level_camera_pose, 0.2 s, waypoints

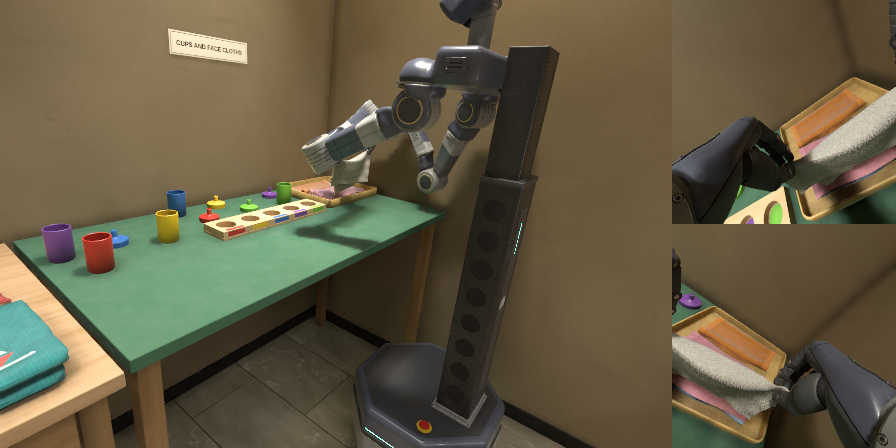R 148 214 1597, -16 98 7, -77 -17 62, 4, tips 15 35 125, 22 54 126, 4 55 125, -12 47 122, -28 49 110. L 18 236 1442, -11 98 14, 77 17 -62, 3, tips 15 -36 125, 21 -54 126, 4 -54 126, -13 -48 122, -28 -50 110. Base. Camera 417, 2 33 94, 100 -7 0
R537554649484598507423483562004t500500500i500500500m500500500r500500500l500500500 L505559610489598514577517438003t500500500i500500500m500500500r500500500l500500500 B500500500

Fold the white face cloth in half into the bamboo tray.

R537553649484598508424483563000t501504499i499496499m500499499r500502500l500501500 L505559611490598514577517438000t500498500i500502499 B480501500
